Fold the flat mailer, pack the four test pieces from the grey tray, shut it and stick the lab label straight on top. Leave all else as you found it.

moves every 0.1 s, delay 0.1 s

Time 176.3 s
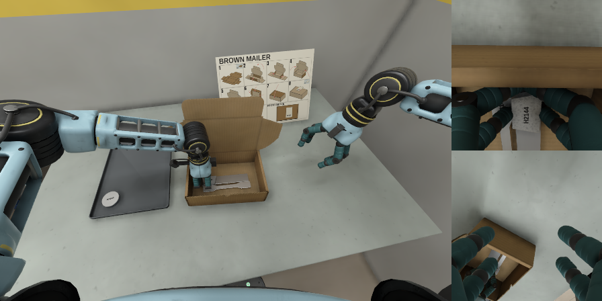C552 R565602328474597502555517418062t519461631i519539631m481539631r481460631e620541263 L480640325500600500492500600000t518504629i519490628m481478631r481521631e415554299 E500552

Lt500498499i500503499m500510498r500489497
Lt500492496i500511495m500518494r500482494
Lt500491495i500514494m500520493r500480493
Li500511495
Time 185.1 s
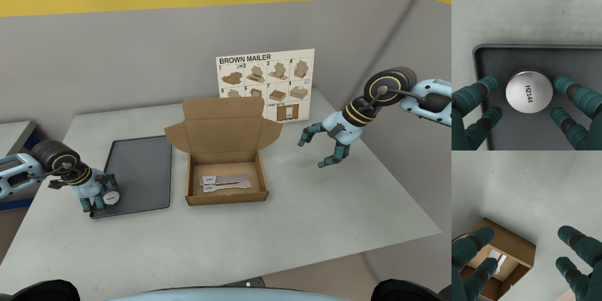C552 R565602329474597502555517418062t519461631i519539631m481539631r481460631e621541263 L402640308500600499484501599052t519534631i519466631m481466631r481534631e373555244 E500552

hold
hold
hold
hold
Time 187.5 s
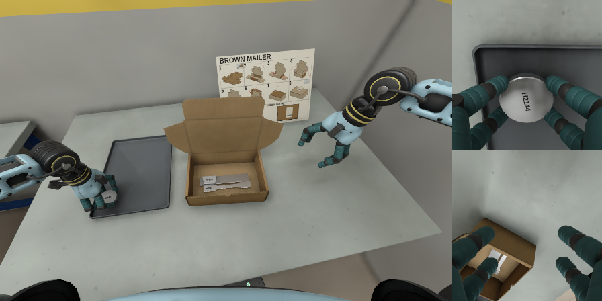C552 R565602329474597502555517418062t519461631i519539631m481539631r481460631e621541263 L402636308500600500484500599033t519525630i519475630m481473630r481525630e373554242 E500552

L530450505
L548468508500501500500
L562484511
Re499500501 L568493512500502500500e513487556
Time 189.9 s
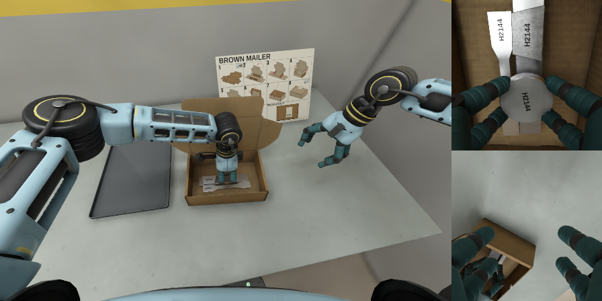C552 R565602328474597502555517418062t519461631i519539631m481539631r481460631e620540263 L500636327500600499492501600031t519525630i519478629m481473630r481523630e431556303 E500552

hold
hold
hold
hold
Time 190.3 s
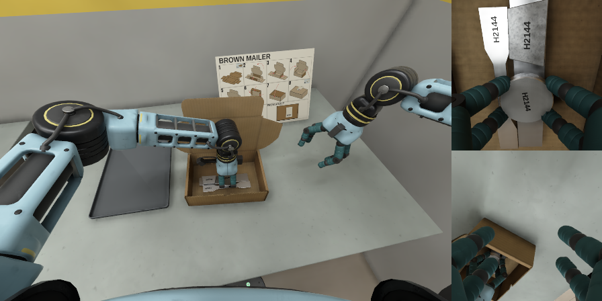C552 R565602328474597502555517418062t519461631i519539631m481539631r481460631e620540263 L500640327500600500492500600031t519525630i519478630m481473630r481523630e432558303 E500552

hold
hold
L498499499
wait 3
Li501512497m501520494r501489497
hold
Li501512496m501520494r501489497
R499499500t500505500i500495500m500495500r500505500 Lt499492498i501509497m501515496r501492498
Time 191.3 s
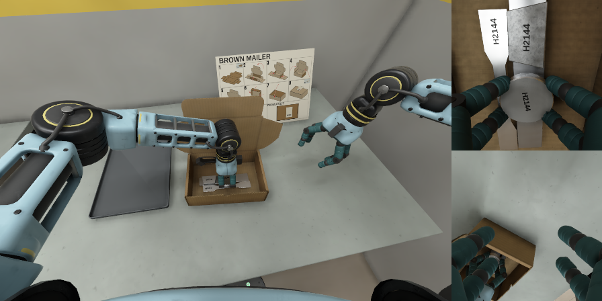C552 R565602328474597502555517418062t519461631i519539631m481539631r481460631e620540263 L499640327500600500492500600031t519525630i519478630m481473630r481523630e432558303 E500552

R497497504498503502500 Lt500497499i500503499m500505499r500497499
R496495509496506504500t500505500i500495500m500495500r500505500 L499495499t500501500i500499500m500499500r500501500
R495494513495508506500t500502500 L499475499t500503500i500497500m500497500r500503500
R495493515494509506500t500506499i500490499m500490499r500510499 L498451499t500505500i500495500m500495500r500505500
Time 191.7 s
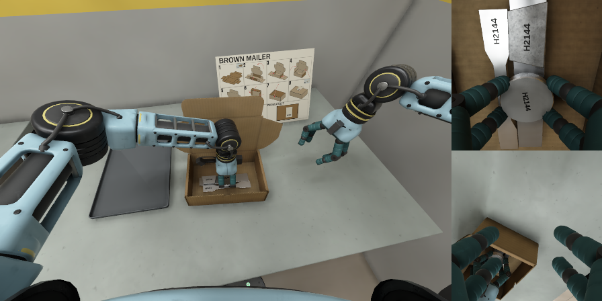C552 R564601330472596501552516416052t519466631i519534631m481535631r481465631e620540264 L499639327500600500492500600034t519527630i519476630m481472631r481524630e432558303 E500552

R494493515494510506500t500503500i500495500m500495500r500505500 L492433498500500498500t500506500i500491500m500494500r500508500
R494492515494510506500t500500501i500501500m500500499r500500501 L482428495500500497500t499506501i500490501r500508501
R494492515495510507500t500498500m500503500r500497500 L464435491500500494500t499502501i500494501m500498501r500505501
R494493516495510507500t500498500m500503500r500497500 L448445487500500491500e435476476
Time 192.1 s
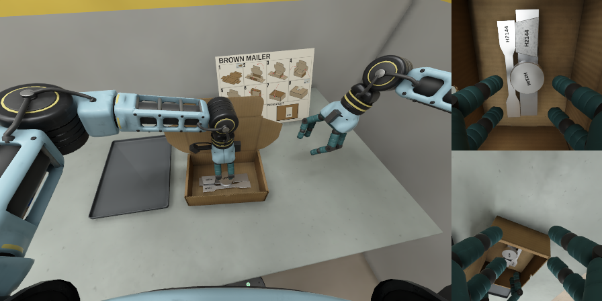C552 R562599335465594497542513410046t519468631i519530631m481531631r481469631e617539268 L497620326502600501492499600049t519533631i519468631m481466631r481532631e426550302 E500552

R494493516495510507500 L437453485500500489500
R494493516494510506500 L432457483500500488500i500501500m500501500
R494493515494510506500 L430459483500500487500
R494493515494510506500 L429460484500500487500
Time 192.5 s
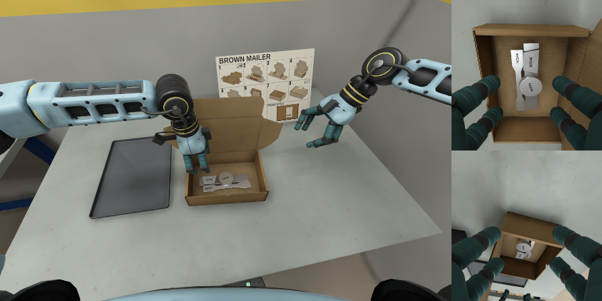C552 R561598340459591496532511406050t519467631i519533631m481532631r481467631e615539272 L481607323512599502492499600050t518533631i519466631m481466631r481533631e404543292 E500552

R495493515494510507500 L429463493500500485500
R495493515494510507500 L429468505500500483500
R495493516495510507500 L434478525500500480500
R495494516495510507500 L441488544500500478500
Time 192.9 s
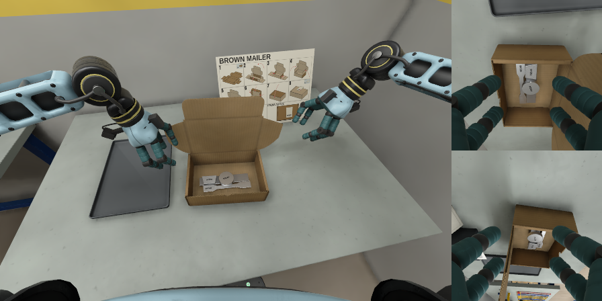C552 R559595346451587494520505402050t519467631i519533631m481533631r481467631e613539276 L457594321531595503492500600049t518533631i519467631m481467631r481533631e384545273 E500552

R495494517495509507500 L449497558501500477500
R496494516494509506500 L457503563501500478500
R497495511 L470504547502500484500e507504512
R498496505498504502500 L483503527e505502509
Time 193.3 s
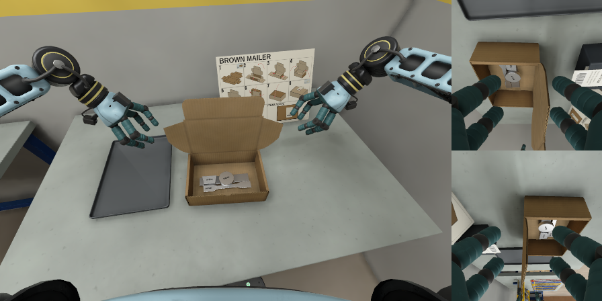C552 R558593351444583494510500401050t519467631i519533631m481533631r481467631e610540280 L442592338553585502493502600049t518533631i519467631m481467631r481533631e380549267 E500552

hold
hold
hold
L500500499500499500500
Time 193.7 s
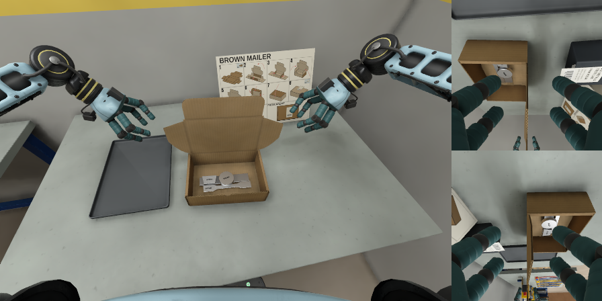C552 R557592352443582495508499400050t519467631i519533631m481533631r481467631e609540281 L439592343557582503493501600049t518533631i519467631m481467631r481533631e381549269 E500552

L500500500
hold
R498501496500503500500t500505500i500495500m500495500r500505500 L503501499t500495500i500505500m500505500r500495500
R494504490500508500500 L509504498500499500500
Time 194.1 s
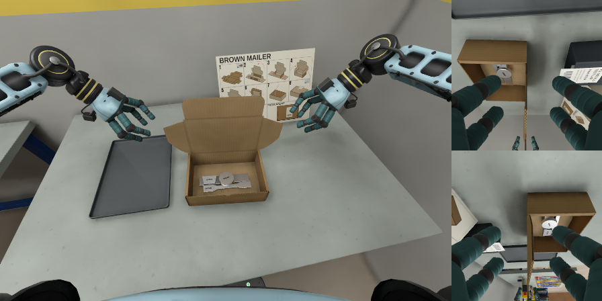C552 R557592352443582495508499400050t519467631i519533631m481533631r481467631e609540281 L439592343557582503492501600049t518533631i519467631m481467631r481533631e381549269 E500552

R490507486500512500500t500505500i500495500m500495500r500505500 L515508498500498500500t500495500i500505500m500505500r500495500
R486508486500513500500t500505500i500495500m500495500r500505500 L518509498t500495500i500505500m500505500r500495500
R483508489500510501500t500505500i500495500m500495500r500505500 L520509498500498500500t500495500i500505500m500505500r500495500
R480508493500506501500t500505500i500495500m500495500r500505500 L520508499t500495500i500505500m500505500r500495500
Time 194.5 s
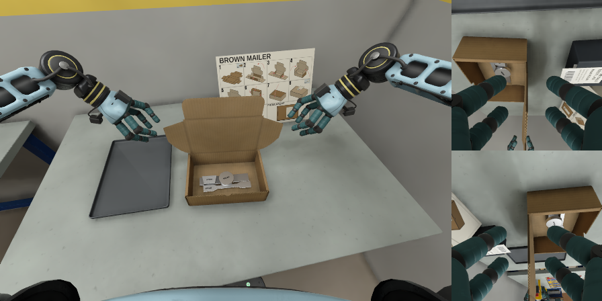C552 R554595349443582501496499400037t519474631i519527631m481527631r481473631e612540277 L443595343557582504490502600037t518526631i519473631m481473631r481528631e381550270 E500552

R479507497t500505500i500495500m500495500r500505500e495497506 L521508500t500495500i500505500m500505500r500495500
R478507499500501500500t500505500i500495500m500495500r500505500 L521508501t500495500i500505500m500505500r500495500
R478507500t500505500i500495500m500495500r500505500 L521507501t500495500i500505500m500505500r500495500
R478507500t500505500i500495500m500495500r500505500 L521507501t500495500i500505500m500505500r500495500
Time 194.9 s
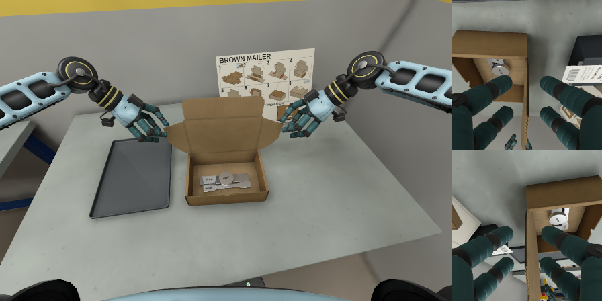C552 R547597348443582503492499400025t519480631i519521631m481521631r481479631e612539277 L450598343557582505490502599025t518520631i519479631m481479631r481522631e383550272 E500552

R478507500t500505500i500495500m500495500r500505500 L521506500t500495500i500505500m500505500r500495500
R478507500t500505500i500495500m500495500r500505500 L521507500t500495500i500505500m500505500r500495500
R482506500t500505500i500495500m500495500r500505500 L518506500t500495500i500505500m500505500r500495500
R488504500t500505500i500495500m500495500r500505500 Lt500495500i500505500m500505500r500495500
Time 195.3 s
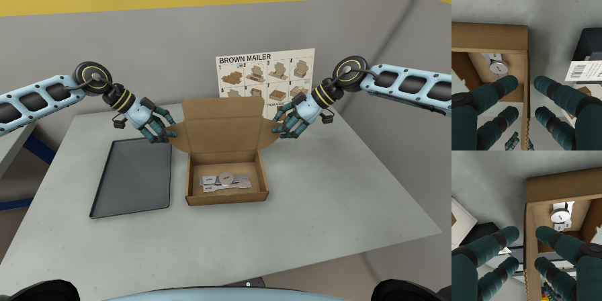C552 R540600349443582503492498400014t519486631i519516631m481515631r481484631e609539280 L457600344557582504490502599013t518514631i519484631m481484631r481516631e385551275 E500552

Rt500505500i500495500m500495500r500505500 Lt500495500i500505500m500505500r500495500
Rt500505500i500495500m500495500r500505500 Lt500495500i500505500m500505500r500495500
Rt500505500i500495500m500495500r500505500 Lt500495500i500505500m500505500r500495500
Rt500503500i500495500m500495500r500505500 Lt500495500i500505500m500505500r500495500
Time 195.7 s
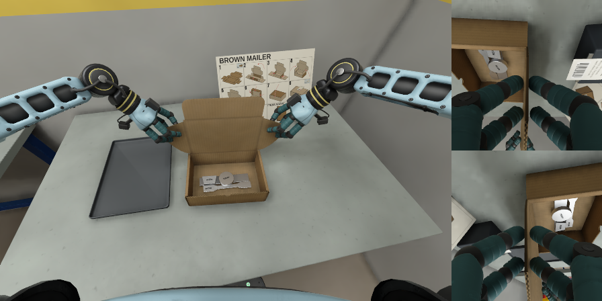C552 R538601349443582503492499400003t519492631i519510631m481510631r481490631e608539282 L459601344557582505490502599002t518508631i519490631m481490631r481511631e386551276 E500552

R500499496500505500500t500500499i500495500m500501500r500505500 L501499497500495500500t501500500i500503500m500501500r500495500
R499499493500514500500t500505497i500494497m500494497r500505497 L502499493500485500500t500496498i500505498m500505498r500496498
R498499489500522500500t500513494i500484491m500483491r500515492 L503499489500475500500t500488494i500516492m500516492r500486493
R497499487500527500500t500519490i500476485m500473484r500523485 L504499486500470500500t500481490i500525486m500526485r500478487
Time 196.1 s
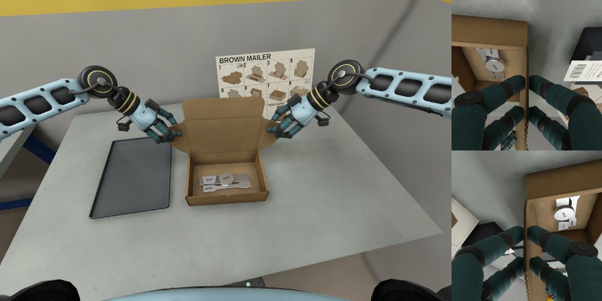C552 R538601348444582508485499401000t519492631i519507631m481509631r481494631e609539280 L459601343556582509481502598000t519507632i519492631m481491632r481507631e385551275 E500552

R496499486500530500500t500520489i500475484m500472483r500524485e512492482 L505499485500468500500t500480488i500527483m500529482r500476484
R495498487500530500500e510495485 L507498486500467500500m500528483r500476485
R494499487500530500500t500519490m500473484e508499488 L508499487500466500500t500481489r500477485
R492498489500530500500e506501492 L509498488500466500500m500527483
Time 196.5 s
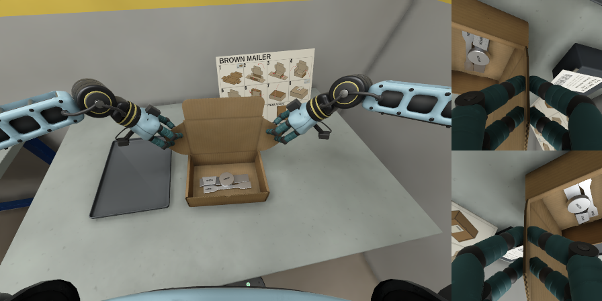C552 R537601345450583525455499411000t519493630i519506630m481508631r481495630e613536275 L460601340549583528449501586000t518506631i519493631m481492631r481505630e381550269 E500552

R491499489500531500500e502500497 L510499488500467500500
R490499490500531500500e499500502 L511499489500467500500
R490499491501531501500e495497506 L512499490500467500500
R489499492501531501500e491496511 L513499492500466500500
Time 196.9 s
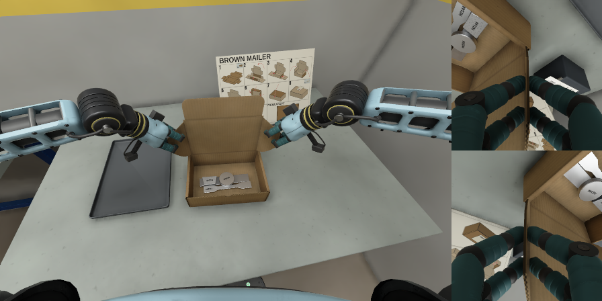C552 R536601342459583538431499428000t519493631i519506630m481508630r481495630e614536273 L462601337537583542425501566000t518506631i519493631m481493631r481506630e381548268 E500552

R489499493501530500500 L514499494501466500500
R488499494500530500500 L514499495501466500500e524492532
R489499495500529500500 L514499496501468500500
R489499495501526500500e480499523 L513499496501471500500e527499531
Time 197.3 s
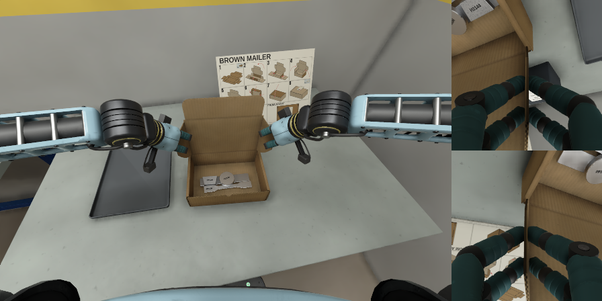C552 R532601340476583550410500457000t519493630i519506630m481507630r481494630e611535277 L466601335517583553405501530000t518506631i519493631m481493631r481506630e385547275 E500552

R490499496501524500500e481503522 L513499497501475500500e526528529
R492499496501518500500 L509499497500480500500e522542522
Le514538513
R497499498500505500500
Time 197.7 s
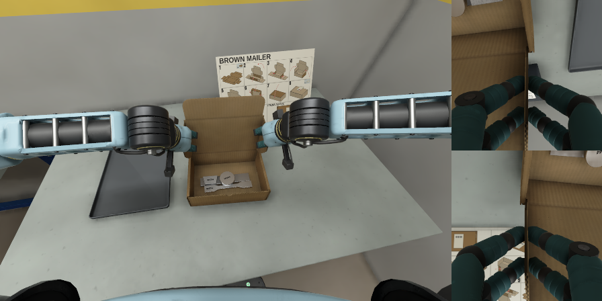C552 R530601339489583555402500481000t519494630i519506630m481507630r481494630e606534283 L469601335503583556400501504000t518506631i519493631m481493631r481506630e393551284 E500552

hold
hold
hold
Rt500517491i500476486m500476486r500523486 Lt500482490i500524485m500524485r500477486
Rt500509496i500488494m500488494r500512494 Lt500491496i500512494m500512494r500488494
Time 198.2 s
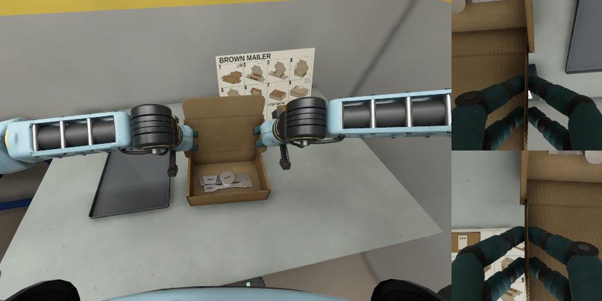C552 R529600339490583556401500484000t519494630i519506630m481507630r481494630e604534284 L469600334501583556400501501000t518506631i519493631m481493631r481506630e394556285 E500552

Rt500499500i500501500m500501500r500499500 Lt500501500i500499500m500499500r500501500
Rt500498500i500502500m500502500r500498500 Lt500503500i500498500m500498500r500502500
Rt500496500i500504500m500504500r500496500 Lt500504500i500496500m500496500r500504500
Rt500489500i500512500m500512500r500489500 Lt500511500i500488500m500489500r500511500
Rt500475499i500523500m500523500r500474499 Lt500525499i500477500m500477500r500526499
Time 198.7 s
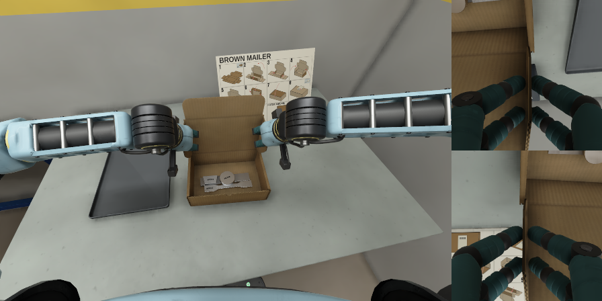C552 R529600339490583555401500483005t519489631i519510631m481510631r481490631e604534284 L469600334501583556400501501005t519511631i519490631m481490631r481510631e394556285 E500552

Rt500472498i500523500m500523500r500474500 Lt500528498i500477500m500477500r500525500
Rt500475497i500517500r500483500 Lt500525496i500483500r500517500
Rt500484497 Lt500516497
Lt500507498
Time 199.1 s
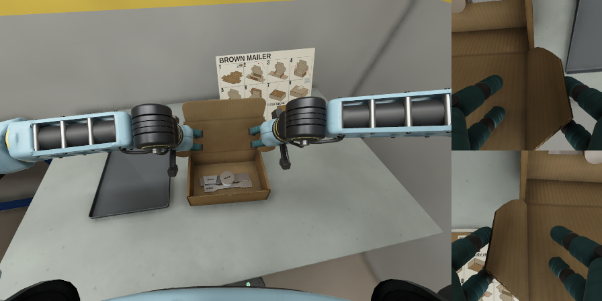C552 R529600339490583555401500483059t519458629i519532631m481533631r481466631e604534284 L469600334501583556400501501058t519542629i519467631m481467631r481534631e394556285 E500552

R504500500500493500500t500504501 L497499499500507500500t500494502
R509500502500481500500t500510503 L493499499500518500500t500490503m500499500
R515499503500471500500t500512503 L488499498500529500500t500490503
R519499503499465500500e528509470 L484499496499535500500t500493501
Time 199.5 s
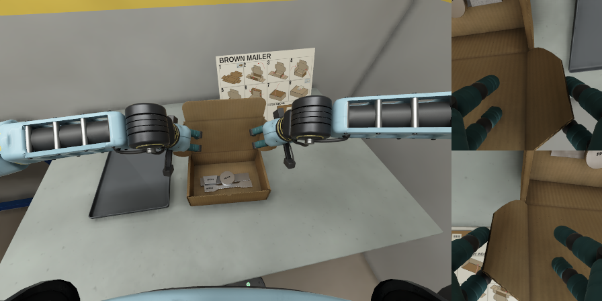C552 R531600339485583554404500473059t519460630i519535631m481535631r481465631e606535282 L468600335507583555401501511058t519539631i519465631m481465631r481535631e392556283 E500552

R522498501498462500500 L481499495498537500500t500497500
R524498500497462499500t500501500 L477498494497537501500
R527498499498461499500 L473499494497537501500
R531499499498461499500 L470500493497538501500
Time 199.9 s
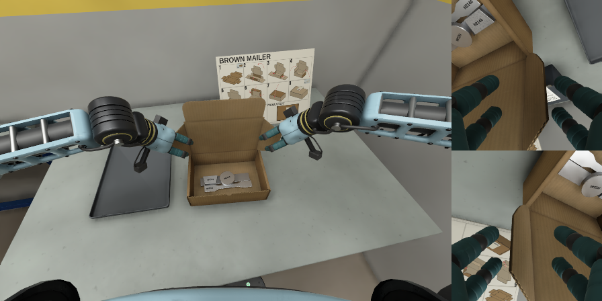C552 R537600340466585541422499438053t519465631i519535631m481535631r481465631e615539273 L463600333526585546413501549053t519535631i519465631m481465631r481535631e382555271 E500552

R532503502500461501500 L469503496499538499500
R531507506501461503500 L469507501502538496500
R527511514503462507500 L472511510504537492500
R522515521504463510500 L475515518506536490500
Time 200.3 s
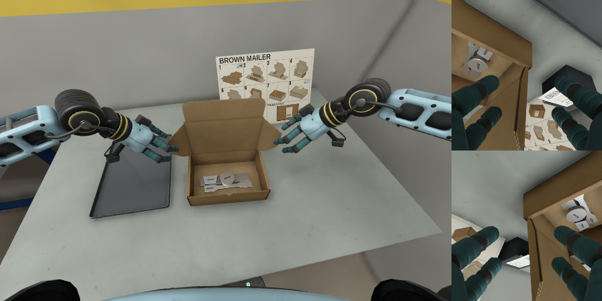C552 R547602341452584523454498411053t519465631i519535631m481535631r481465631e619543268 L453602332544584531439502580053t519535631i519465631m481465631r481535631e377555261 E500552

R514518528504464513500 L481518526506535487500
R504520534504466515500 L489519532506533486500
R493517529503471516500 L501516529506528485500
R483511517503479515500 L513511519505521487500
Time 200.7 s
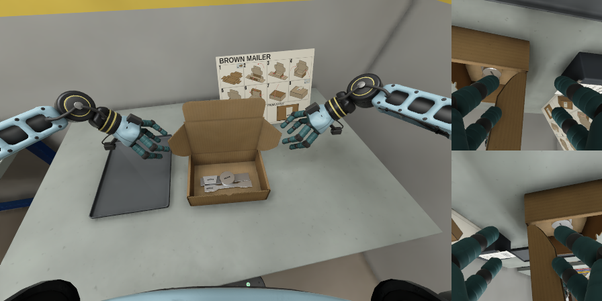C552 R551607349435576502492497400053t519465631i519535631m481535631r481465631e615549276 L448607340563576514474504596053t519535631i519465631m481465631r481535631e378558262 E500552

R477505504502487511500 L521505508504513490500
R475501495501493507500 L525501500502508493500
R475500491501496504500 L527499496
R475500491e495499505 L527499495
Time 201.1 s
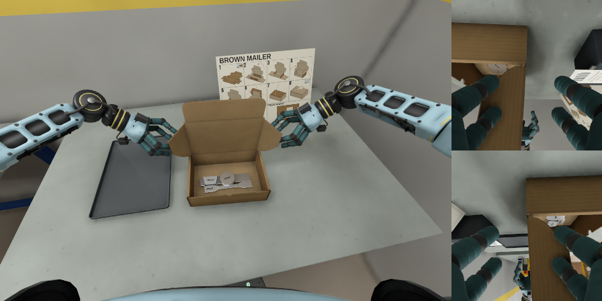C552 R544609351427568493508498400053t519465631i519535631m481535631r481465631e608554283 L454609343573568506490502599053t519535631i519465631m481465631r481535631e382562269 E500552

R474500492e495497505 L528500496e506500509
R473500492 L528500497e507498511
R473499493 L528500498
R473499493m500500501 L528499499
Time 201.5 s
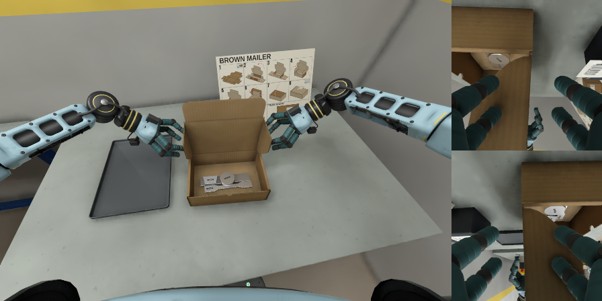C552 R537609349426567492510498400053t519465631i519535631m481535631r481465631e607554285 L462609342574567505491503600053t519535631i519465631m481465631r481535631e384563272 E500552

R478499495m500500501 L523499499
hold
hold
Rm500501500 Lm500499501
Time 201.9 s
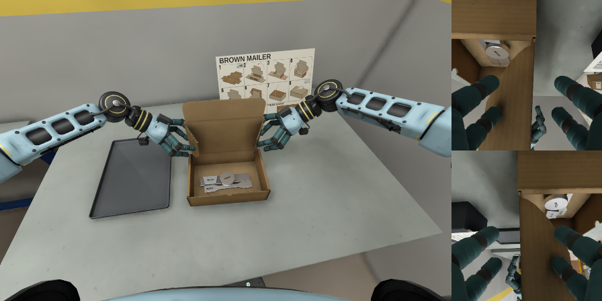C552 R529609348426567492510498400053t519465631i519535631m481535631r481465631e605553286 L469609342574567505491503600053t519535631i519465631m481465631r481535631e386563275 E500552

hold
hold
R498500499t500505500i500495500m500495500r500505500 L502500499501500499500t500495500i500505500r500495500
R497500500500500501500 L503500500
R496500500t500505500i500495500r500505500 L504501501t500495500i500505500m500500499r500495500
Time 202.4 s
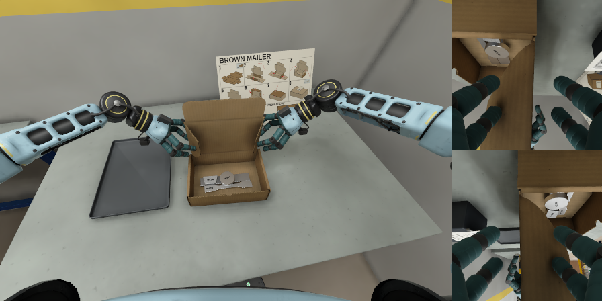C552 R529609348426567492510499400050t519467631i519533631m481534631r481467631e605553286 L470609342574567505491502600049t519533631i519467631m481465631r481533631e387563276 E500552

R496501500t500505500i500495500m500495500r500505500 L504501502500500499500t500495500i500505500r500495500
R496501501500501501500t500505500i500495500m500500499r500505500 L504501502t500495500i500505500r500495500
R496501501t500505500i500495500m500501500r500505500 L504500501500499499500t500495500i500505500r500495500
R495501501500501502500t500505500i500495500r500505500 L505500501500499499500t500495500i500506500m500500501r500495500
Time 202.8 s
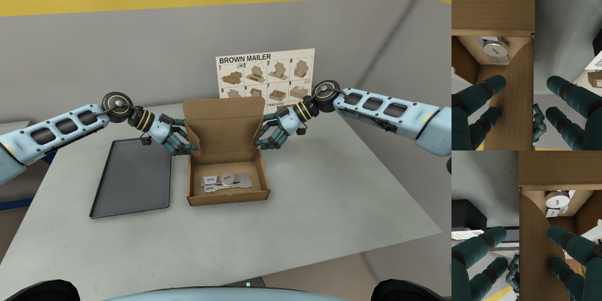C552 R528610348425566492510498400038t519473631i519527631m481532631r481472631e604554287 L471610343575566505491502600038t519526631i519472631m481465630r481528631e387564277 E500552

R495500500t500505500i500495500r500505500 L505500501t500495500i500506500r500495500
R495500500t500505500i500495500r500505500 L505501501500500499500t500495500i500506500r500495500
R495500500500500501500t500505500i500495500r500505500 L505501501t500495500i500506500r500495500
R495500500t500505500i500495500r500505500 L504501501501500498500t500495500i500506500r500495500
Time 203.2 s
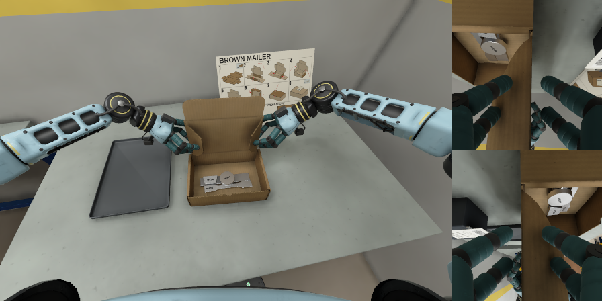C552 R526610349424565492509498400026t519479631i519522631m481533631r481478631e604554287 L472610344576565505491502600025t519520631i519479631m481464631r481522631e388564277 E500552

R495501500500500501500t500505500i500495500r500505500 L504500501t500495500i500506500r500495500
R495501500500500501500t500505500i500495500r500505500 L504500501t500495500i500506500r500495500
R495501500t500505500i500495500r500505500 L504500501500499499500t500495500i500506500r500495500
R496500501500500501500t500505500i500495500r500505500 L504500502500499499500t500495500i500501500r500495500
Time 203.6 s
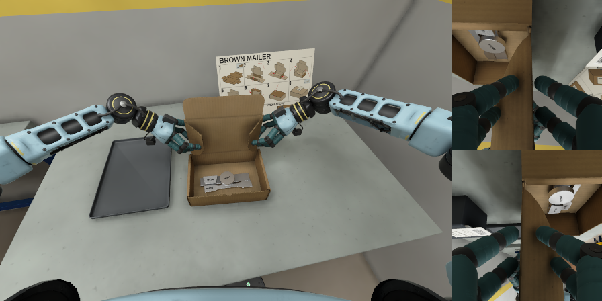C552 R525610349424564491510498400015t519486631i519516631m481533631r481483631e603555288 L474610344577564506491502600013t519514631i519485631m481464631r481517631e389565278 E500552

R496500501i500495500r500505500 L504500502t501500500i500499500r500495500
R497500500500501501500t500499500i500495500r500505500 L504500501t500501500r500495500
Rt500499500i500500499r500505500 Lr500495500
Rt500510495i500486493m500485497r500513494 Lt500494498i500509497m500508499r500493497
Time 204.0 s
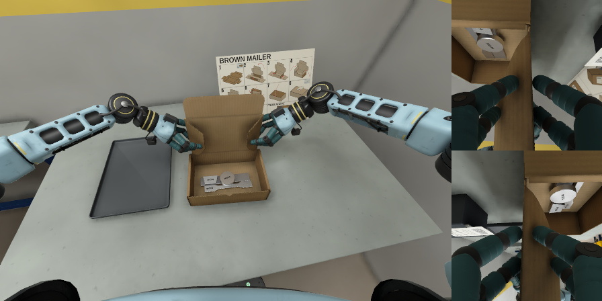C552 R524610349423563492509498400010t519488631i519513632m481533631r481488631e602556289 L474610345577563506490502599012t519513631i519485631m481464631r481512631e389565278 E500552

Rt500520490i500472484m500470491r500526485 Lt500484493i500523489m500525494r500479489
Rt500525485i500463475m500459483r500535475 Lt500476487i500535479m500538486r500468478
Rt500521488i500464475m500471488r500528480 Lm500531488r500472481
Rt500518490i500464474m500482492r500522484 Lt500484491i500532478m500520491r500479486
